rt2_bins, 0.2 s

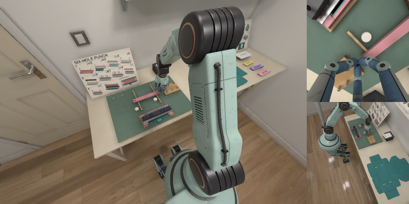R 473 -94 880, 2 0 -100, 96 27 2, 5, tips 0 -10 146, 9 5 146, -10 6 146. Base. Head -26 56. Camera 39 179 1469, 51 -25 -83, -44 -90 0

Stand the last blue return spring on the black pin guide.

0 95 146 133 127 128 142 255 128 128 128 128 128 128 128 128 128 128 128 128 128 128
